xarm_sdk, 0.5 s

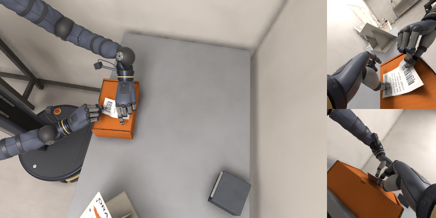R 451 16 902, 70 51 -50, 40 30 87, 0, tips 16 42 123, 17 52 125, 6 45 63, -10 42 56, -22 42 51. L 539 12 909, 6 -34 -94, -17 92 -34, 47, tips 15 -5 124, 15 -89 126, 6 -44 74, -10 -40 66, -22 -39 59. Base. Camera 738 -309 1732, -5 41 -91, 98 18 2
right.set_servo_cartesian([450.8, 16.4, 902.1, 120.0, 0.0, 126.3])
right.set_gripper_position(0)
right.move_thumb(15.6, 42.1, 123.4)
right.move_index(16.6, 52.2, 125.0)
right.move_middle(6.1, 45.1, 63.0)
right.move_ring(-10.3, 42.5, 56.1)
right.move_little(-22.1, 42.1, 51.0)
left.set_servo_cartesian([538.8, 12.2, 909.3, -159.9, 0.0, -169.4])
left.set_gripper_position(412)
left.move_thumb(15.2, -4.9, 124.2)
left.move_index(14.8, -89.2, 125.6)
left.move_middle(6.0, -43.7, 74.4)
left.move_ring(-9.6, -40.1, 65.6)
left.move_little(-21.5, -39.4, 59.1)
base.move(0.0, 0.0, 0.0)

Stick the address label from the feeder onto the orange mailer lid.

right.set_servo_cartesian([450.8, 16.3, 901.8, 120.0, 0.0, 126.3])
right.set_gripper_position(3)
right.move_thumb(17.9, 54.5, 118.6)
right.move_index(18.7, 39.7, 119.9)
right.move_middle(6.1, 45.0, 62.8)
right.move_ring(-10.5, 42.6, 56.0)
right.move_little(-21.8, 41.6, 50.9)
left.set_servo_cartesian([517.0, 9.6, 913.6, -159.9, 0.1, -169.4])
left.set_gripper_position(414)
left.move_thumb(15.2, -4.6, 124.3)
left.move_index(14.9, -88.5, 125.3)
left.move_middle(6.0, -43.7, 73.8)
left.move_ring(-9.6, -40.1, 65.3)
left.move_little(-21.3, -39.4, 59.0)
